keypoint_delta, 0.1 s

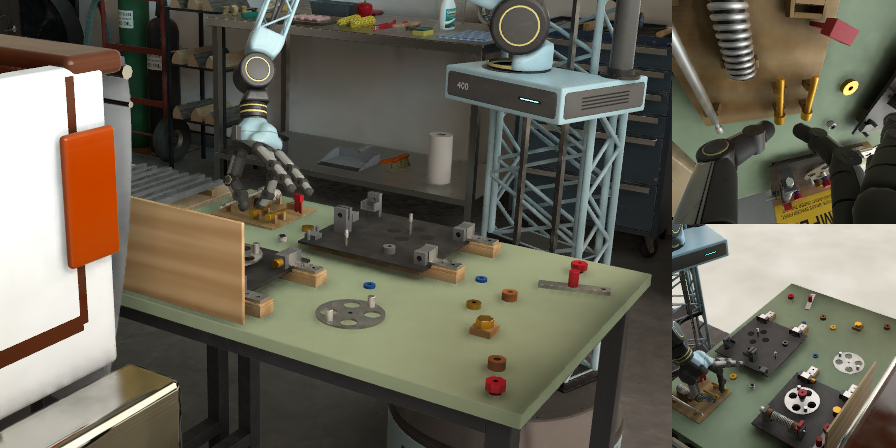R -164 620 2014, 2 91 -42, 81 -26 -52, 24, tips 0 -25 176, 30 125 157, 0 22 178, -30 124 157. Base. Camera 674, 1 32 95, 100 -2 0

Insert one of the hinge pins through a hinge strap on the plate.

R501513501503498497496501502t500500500i500500500m500500500r500500500 B500500500
